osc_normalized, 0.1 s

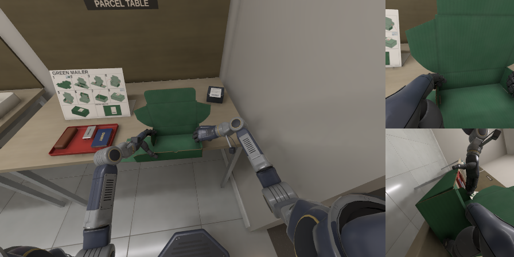R 571 -98 850, 43 23 -87, -9 97 22, 5, tips 12 35 123, 20 55 123, 4 56 123, -12 57 121, -27 60 110. L 540 128 890, 15 -62 -77, -99 -11 -10, 96, tips 16 24 115, 21 -118 117, 4 -118 118, -14 -119 114, -29 -115 94. Base. Head -6 47. Camera 112 -9 1448, 68 -8 -73, -11 -99 0

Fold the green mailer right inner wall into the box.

[0.001, 0.004, 0.000, -0.044, 0.005, 0.000, 0.88, -0.005, -0.035, 0.010, 0.000, 0.015, 0.004, 0.000, 0.010, 0.003, 0.000, 0.008, 0.001, 0.003, 0.008, 0.000, 0.000, 0.000, 0.000, 0.000, 0.000, 0.000, -1.00, -0.003, 0.010, -0.003, 0.000, -0.006, -0.003, -0.001, -0.008, -0.006, 0.006, -0.007, -0.006, -0.001, -0.009, -0.002, 0.000, 0.000, 0.000, 0.000, 0.000]
